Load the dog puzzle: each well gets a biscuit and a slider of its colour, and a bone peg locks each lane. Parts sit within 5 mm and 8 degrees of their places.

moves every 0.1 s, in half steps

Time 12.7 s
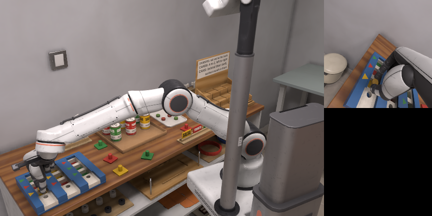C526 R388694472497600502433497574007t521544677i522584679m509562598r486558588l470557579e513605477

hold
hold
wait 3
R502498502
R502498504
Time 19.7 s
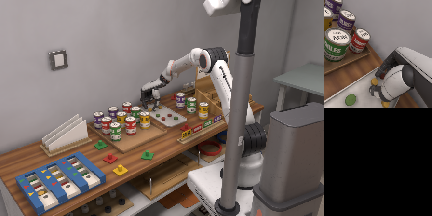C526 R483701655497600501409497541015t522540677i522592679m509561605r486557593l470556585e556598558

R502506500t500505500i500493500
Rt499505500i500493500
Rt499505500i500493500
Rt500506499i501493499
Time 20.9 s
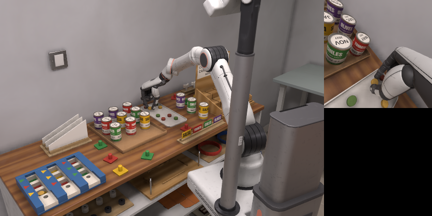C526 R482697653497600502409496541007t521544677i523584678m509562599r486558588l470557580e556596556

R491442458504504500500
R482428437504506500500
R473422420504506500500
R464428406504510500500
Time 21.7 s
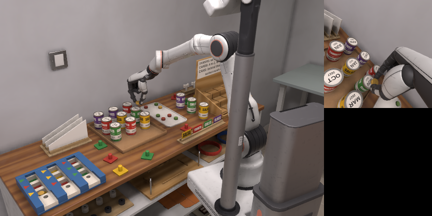C526 R466672617497600509417492555007t521544677i523584678m509562599r486558588l470557580e561575524

R445480397502512500500
R448488403500512500500
R446492403500512502500
R445496401500510502500
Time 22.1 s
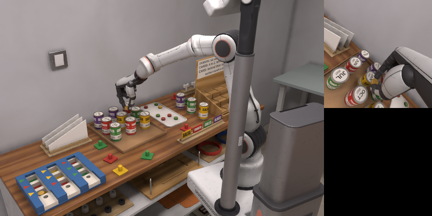C526 R455670595497599511422491562007t522545677i523584678m509562598r486558587l470557579e562572513

R443500402500510502500
R439504400498510502500
R437510396498510500500
R437514398498510500500
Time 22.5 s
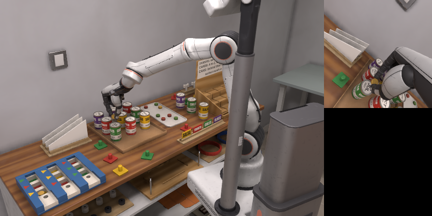C526 R441672573498599511427491568007t522545677i523584678m509562598r486558587l470557579e559572508

R435516398498508502500
R435518398496506502500
R433518400496506502500
R433522402496506500500
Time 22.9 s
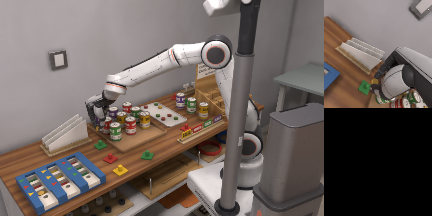C526 R426676551497599510431491572007t522545677i523584678m509562598r486558587l470557579e550574504

R433524400496506500500
R431526400496504502500
R430528404494504502500
R430528410494504500500
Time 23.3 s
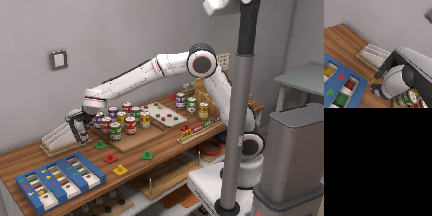C526 R411682530498600507434493575007t522545677i523584678m509562598r486558587l469557579e536581499

R428530409494502500500
R430530412494500502500
R435528424494498502500
R444522440
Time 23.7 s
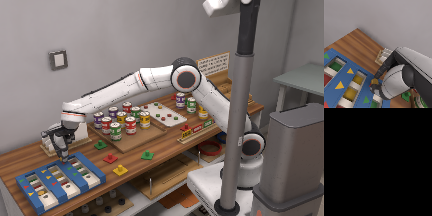C526 R395689511498600504434496575007t522545677i523584678m509562598r486558587l470557579e522591494

R457516457496496502500
R470510470
R479506483
R487504491
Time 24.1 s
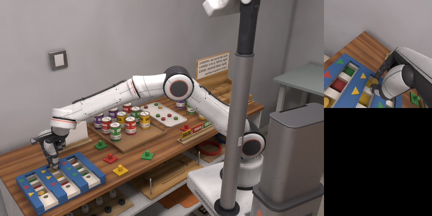C526 R389692505498600502433497575007t522545677i523584678m509562598r486558587l470557579e516598491

R496500496
hold
hold
R502498500500500500500
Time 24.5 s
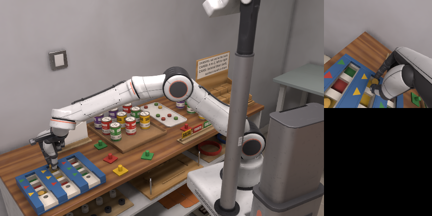C526 R388692505497600502433497574007t522545677i523584678m509562598r486558587l470557579e515598491

hold
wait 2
R504498502
R504498504
hold
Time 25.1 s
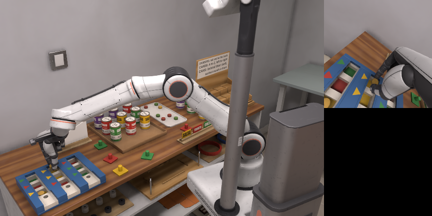C526 R388692505498600502433497574007t522545677i523584678m509562598r486558587l470557579e515598491

hold
hold
R502500500t501502499i500498499
R502502500t500501500i500499500
Rt500499500i500501500
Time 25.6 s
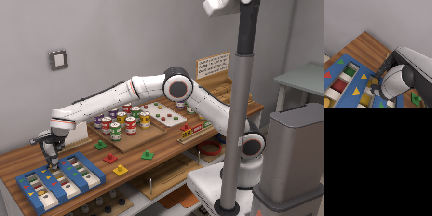C526 R388693505498600502433497574008t522544677i522585678m509562598r486558587l470557579e515599491

Rt500498500i500502500
Rt500498500i500502500
R504496500t500497500i500503500
R504486496t500494500i499509500m500500502r500500502l500499502
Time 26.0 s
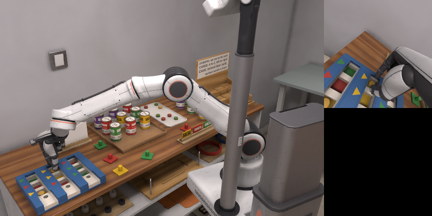C526 R389693505498600502433497574011t522542677i523587678m509562598r486558587l470557579e515598491

R503476488t500490500i499514500m500500503r500500503l500500502
R504470472498500498500i499511500l501499503
R507472451496500494500t500496500m499500503r500500503l501500502
R511478425493500492500m499500503r500500503l500500502
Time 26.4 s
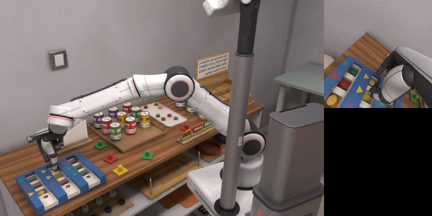C526 R389688501498600501433498575027t521533677i522599678m509562601r486558590l470556582e516598489

R512486405491500493500m500500503l500500502
R511498395489500491500m500500502r500499502
R511508397489500491500m500500502
R510518415491500493500
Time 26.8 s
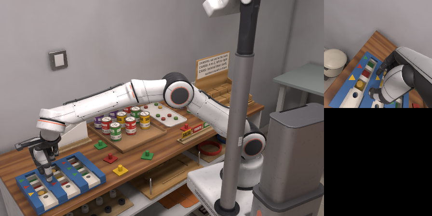C526 R392687477505600494434508574027t521532677i522600678m509562605r486557594l469556584e514601481

R510524435491500493500
R507526461
R505526478496500498500
R503522490
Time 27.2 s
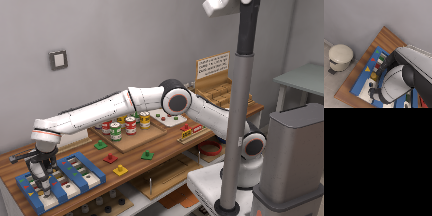C526 R393692466509599490434513574027t521532677i522600678m509561605r486557594l469556584e512605478

R502518496
R502512500
R502510502
R502506502
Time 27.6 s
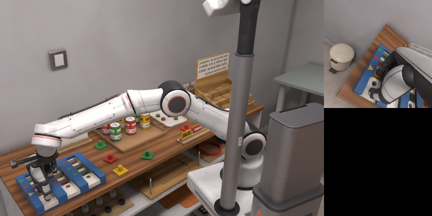C526 R393696466509599490434514574027t521532677i522600678m509561605r486557594l469556584e512606477

Rt500500499
R506502502
R510502501
Ri499501500
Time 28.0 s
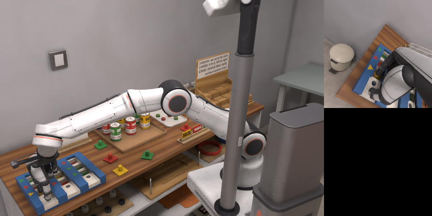C526 R394696466509599490434513574027t521532676i522600678m509561605r486557594l469556584e512605477

R506500502
R504494502
R502486502
R502486502
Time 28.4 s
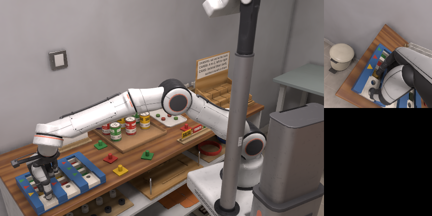C526 R394695466509599490434514574027t521532676i521601678m509562605r486557594l469556584e513605478

hold
hold
hold
R505490512
R510480525
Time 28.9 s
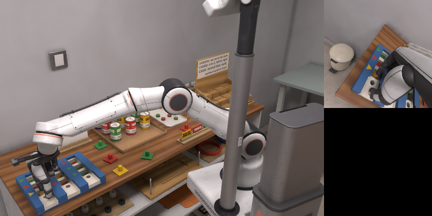C526 R395694467509599490434514574027t521532676i521601678m509562605r486557594l469556584e513604478

R515468545
R522460559
R531450580498502500500
R540446596498504500500
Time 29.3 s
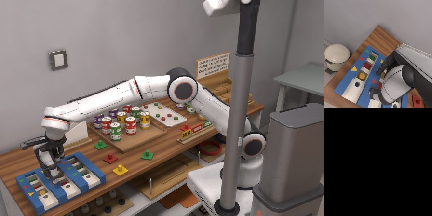C526 R398687477509599489434514574027t521532676i521601678m509562605r486557594l469556584e519595484

R551450605500504500500
R555458607500504500500
R561466606
R565472606500502500500
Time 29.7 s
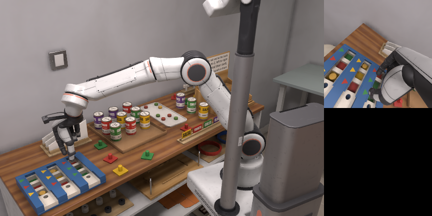C526 R408677499507599488436514576027t521532676i521601678m509562606r486557594l469556584e531584494

R567478606500504500500
R569482604
R573488605502502500500
R573492603502502500500
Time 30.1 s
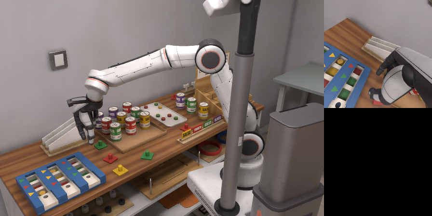C526 R423673523506599487438514577027t521532676i521601678m509562606r486557594l469556584e545576500

R573496603
R571498604500502500500
R573502605
R571502606
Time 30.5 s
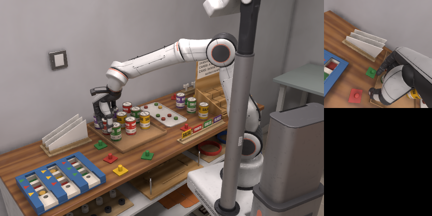C526 R440673549505599486438514577027t521532676i521601678m509562606r486557594l469556584e555572505

R567504604502502498500
R565504606
R563504608
R560500612502500500500
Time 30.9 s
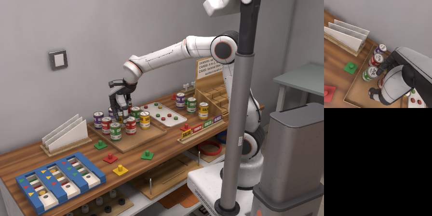C526 R454674572506599486439515578027t521532676i521601678m509562606r486557594l469556584e560572509

R554498615504496502500
R548498615506490504500
R544496615508486505500
R538494618511482507500
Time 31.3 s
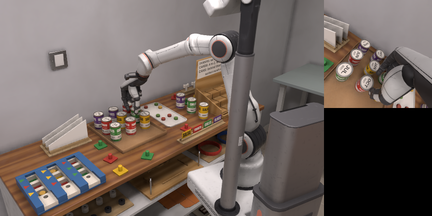C526 R464674597504599489433511574027t521532676i521601678m509562606r486557594l469556584e560573517

R534496618511480507500
R534500618511480507500
R538508620511478507500
R542518617511478507500
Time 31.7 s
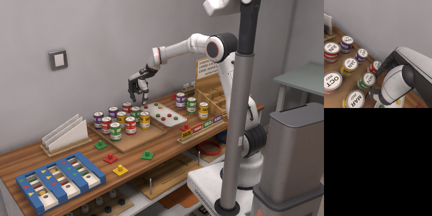C526 R470674621501600495423504564027t521532676i521601678m509562606r486557594l469556584e558578530

R547530607509482507500
R553540601509486507500
R560550592506490504500
R564556586
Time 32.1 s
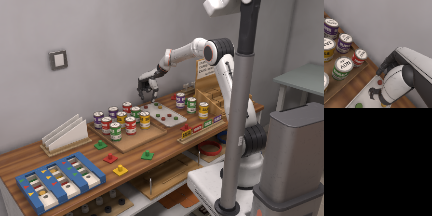C526 R482683647497600501415497552027t521532676i521601678m509562606r486557594l469556584e558587546

R565558576502498500500
R558554562502498500500
R547542545502498500500
R534530530
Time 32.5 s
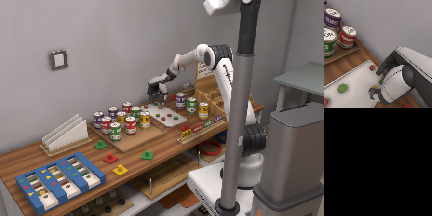C526 R494695662497600501414497551027t521532676i521601678m509562606r486557594l469556584e560596557

R523520519
R517514511502500500500
R510506505
hold
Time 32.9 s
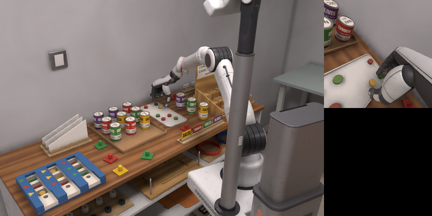C526 R498698665497600501414497550027t521532676i521601678m509562606r486557594l469556584e562598560

hold
hold
R500498498
hold
R498498496
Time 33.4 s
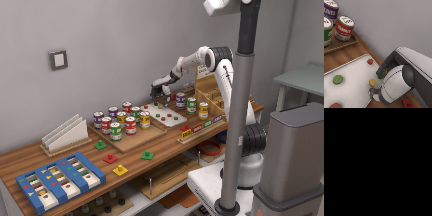C526 R498698665497600502414497550027t521532676i521601678m509562606r486557594l469556584e561598560

hold
hold
hold
R502506498t500504500i500495500
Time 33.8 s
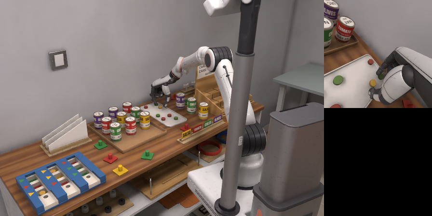C526 R497698665497600502414497550027t521532676i521601678m509562606r486557594l469556584e561598560

R502512498
R502514498t500504500i500495500
R502510500t500503500i500495500
R502506500t500503500i500495500
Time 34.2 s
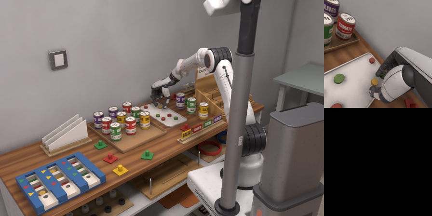C526 R497701665497600502414497551019t522537676i522594678m509562605r486557594l469556584e561599560

R502504498t500503500i500494500
R502502498t500503500i500494500
Rt499503500i500494500
Rt500504500i501494500
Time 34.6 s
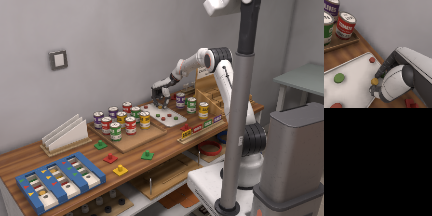C526 R497702665497600502414497551013t521540676i522587678m509562606r486557594l469556584e561599561

Rt500504500i501494500
Rt500504500i501494500
R500500498t500505500i500494500
R500496498t500502500i500497499m500500499
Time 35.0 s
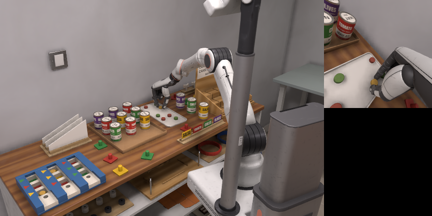C526 R497701665497600502414497551008t521542677i522582679m509562606r486557594l469556584e561599561

R500490496t500503499i500497498m500500497r500501497l501500498
R495482490m500500496r500500496l501500497
R487472483m500500496r500500496l501501496
R478462471m500500496r499501497
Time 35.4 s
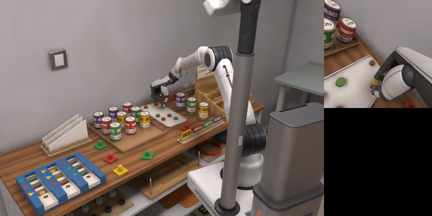C526 R495697662497600502414497551009t521542677i523582678m509562601r486557590l470556580e561597559

R469452460
R454440437
R442432418502498500500
R433432400502500500500
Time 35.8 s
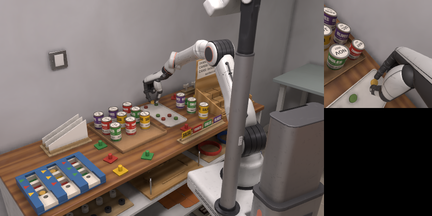C526 R484685648497600503414496550009t521542677i523582678m509562599r486558589l470557580e560588548

R431438392500504498500m500500499r500500498l500500499
R428448388500504498500
R430454388500504500500
R432460386498506500500
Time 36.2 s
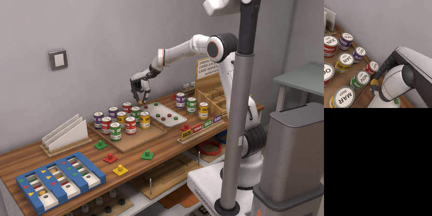C526 R469674624498600504416496554009t521542677i523582678m509562599r486558587l469557579e559578530

R430464380498506500500
R430470380500506500500
R430476382500506500500
R430480380498506500500
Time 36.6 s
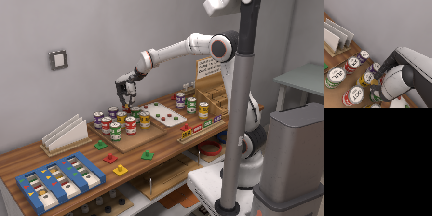C526 R454668598498600505419496558009t521542677i523582678m509562599r486558587l469557579e560573517

R430484376498506502500
R432490376498506502500
R432494376498506500500
R430500378498506500500
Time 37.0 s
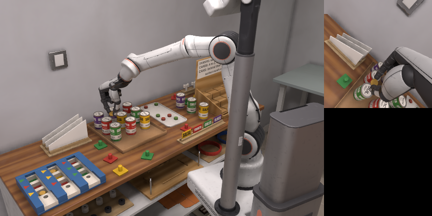C526 R438667571499600505421496562009t521542677i523582678m509562599r486558587l469557579e558572509

R430504378498508502500
R434512376498508502500
R434514380498506502500
R434520378496506500500
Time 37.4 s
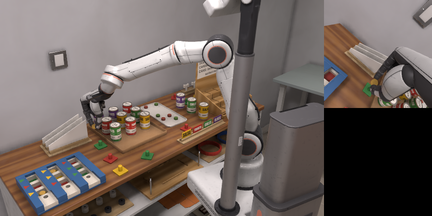C526 R423670545498600505425496566009t521542677i523582678m509562599r486558587l469557579e551574504

R434524382496508500500
R436532384498508502500
R436538382498506502500
R438546386498506502500
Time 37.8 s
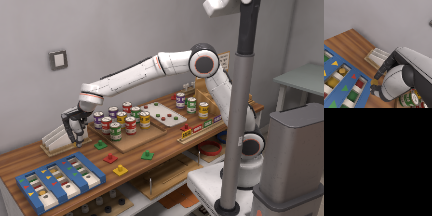C526 R409677519498600504429496571009t521542677i523582678m509562599r486558587l469557579e537580497

R443552392498506502500
R452556407498506502500
R463552428498506502500
R475544450
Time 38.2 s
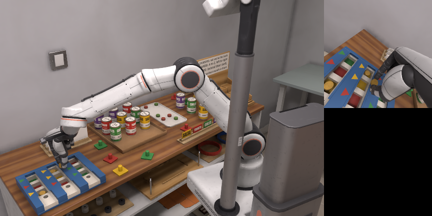C526 R399689500498600503433496574009t521542677i523582678m509562599r486558587l469557579e524590490

R484534465498502502500
R493524478
R497516488
R500508494
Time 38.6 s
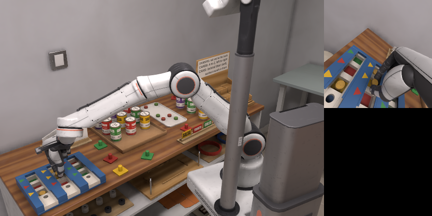C526 R397694496498600503434496575009t521542677i523582678m509562599r486558587l469557579e520594487

hold
hold
hold
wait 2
R504498504
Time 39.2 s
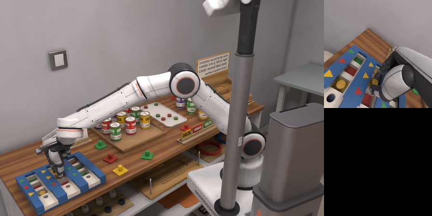C526 R397695496498600503434496575009t521542677i523582678m509562599r486558587l469557579e520594487

hold
hold
hold
R500500502t500502500i500499500
R498502504t499500500i500499500
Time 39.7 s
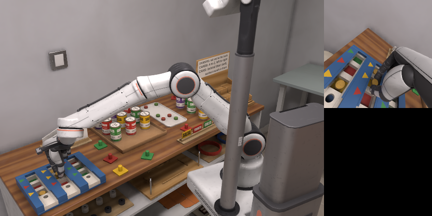C526 R397695496498600503434496575009t521542677i522582678m509562599r486558587l469557579e520594487

Rt500499500i500501500
Rt500498500i500502500
Rt501498500i500503500
R502496504t500497500i499503500
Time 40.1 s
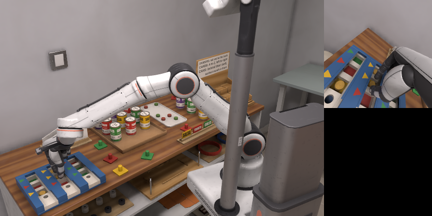C526 R396695496498600503434496575012t521540677i523584678m509562599r486558587l469557579e520594487

R505488512t500493500i499512500m500500503r500500503l500499502
R508476524t500491500i499515500l500500502
R515466541496500498500t500494500i499513500m500500503r500500503l500500502
R524460559494500496500t500499500m500500503r500500503l501500502
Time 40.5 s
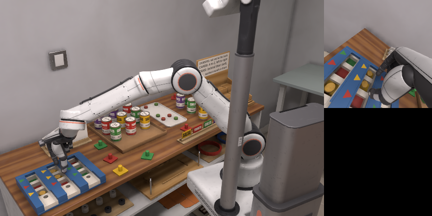C526 R398690503498600501433498575028t521531677i522599678m509562602r486558590l469557581e522591490

R541454577492498495500r500500503l501500502
R558454592490498495500m500500502r500500503l501500502
R569454602490498495500m499500502l500499502
R573460601492500495500
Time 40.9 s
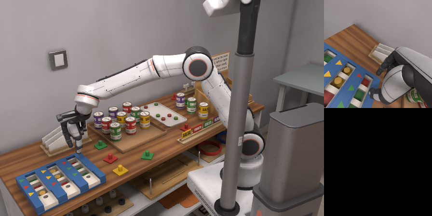C526 R409682520502600495432505574027t521532677i521600678m509562605r486557593l470556584e533583498

R577466599492500495500
R581470597492498495500
R582474595494500494500l501500500
R582476593494500494500
